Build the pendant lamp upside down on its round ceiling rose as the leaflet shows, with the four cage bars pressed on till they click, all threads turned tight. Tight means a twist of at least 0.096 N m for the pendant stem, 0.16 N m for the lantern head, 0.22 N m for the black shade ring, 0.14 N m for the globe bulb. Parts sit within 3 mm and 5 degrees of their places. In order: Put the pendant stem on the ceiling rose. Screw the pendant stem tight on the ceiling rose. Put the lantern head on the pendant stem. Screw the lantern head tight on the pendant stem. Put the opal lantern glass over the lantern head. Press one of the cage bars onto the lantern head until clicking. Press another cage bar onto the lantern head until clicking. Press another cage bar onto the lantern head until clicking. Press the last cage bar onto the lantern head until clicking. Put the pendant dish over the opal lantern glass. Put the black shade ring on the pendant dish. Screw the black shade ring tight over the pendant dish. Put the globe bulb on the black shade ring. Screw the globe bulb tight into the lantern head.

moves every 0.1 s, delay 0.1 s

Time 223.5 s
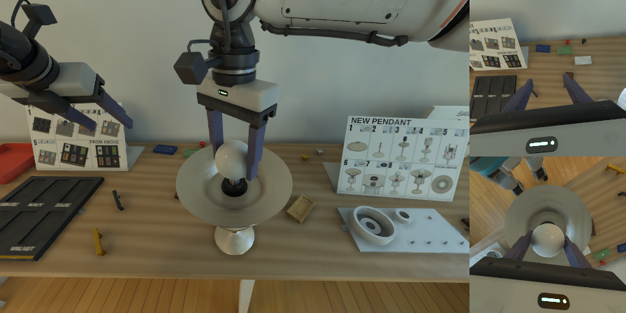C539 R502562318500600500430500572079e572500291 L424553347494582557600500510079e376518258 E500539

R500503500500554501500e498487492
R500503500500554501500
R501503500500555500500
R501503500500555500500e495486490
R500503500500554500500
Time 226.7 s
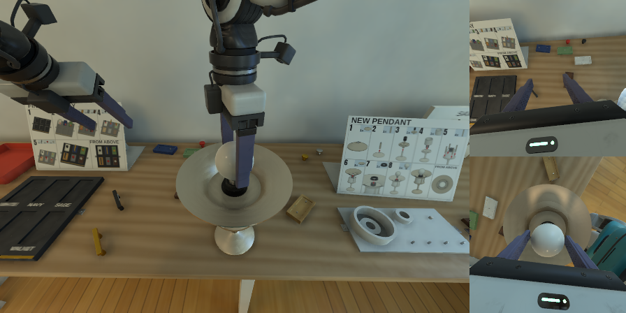C539 R502563318500600500538500408093e563481275 L424553347494582557600500510079e376518258 E500539

R500501500500448500500
R500501500500449500500
R500500500500448500500
R500500500500448500500e507511509
R500500500500449500500
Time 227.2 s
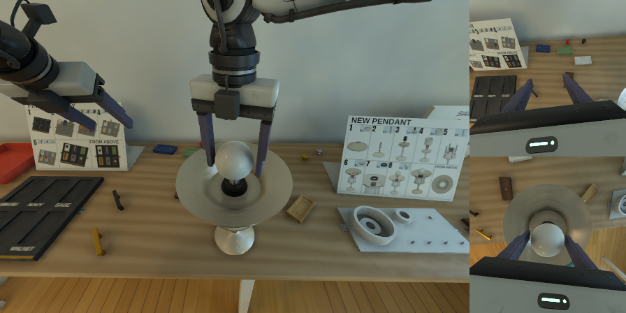C539 R502563318500600500598500481093e568489283 L424553347494582557600500510079e376518258 E500539

R500500500500449500500
R500500500500448500500
R500501500500448500500
R500501500500448500500e504511507
R500500500500448500500
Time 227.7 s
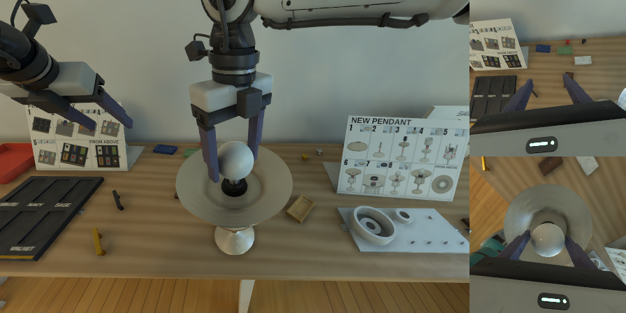C539 R502563318500600500570500571093e571496288 L424553347494582557600500510079e376518258 E500539

R500500500500448500500
R500500500500449500500
R500500500500449500500
R500500500500448500500e501509505
R500501500500448500500
